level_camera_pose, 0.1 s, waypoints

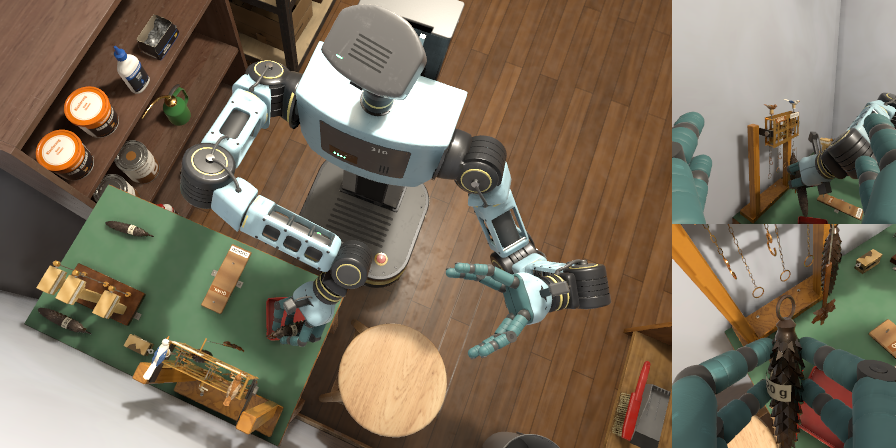R -96 1025 77, -57 67 -48, -54 15 83, 13, tips 18 -13 129, 19 16 130, -19 18 131, -19 -15 130. L 212 801 94, -96 -18 -20, -21 0 98, 112, tips 19 66 131, 19 -66 131, -19 -66 131, -19 66 131. Base. Camera 1237, 0 96 28, 100 0 0
R476756269443567452446515583013t500500500i500500500m500500500r500500500 L553700274404482480479500598112t500500500i500500500m500500500r500500500 B500500500

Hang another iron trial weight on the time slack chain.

R462760266428548451437484576000t500529482i500456466m500455467r500543466 L553700273404482479479499598112 B501499500
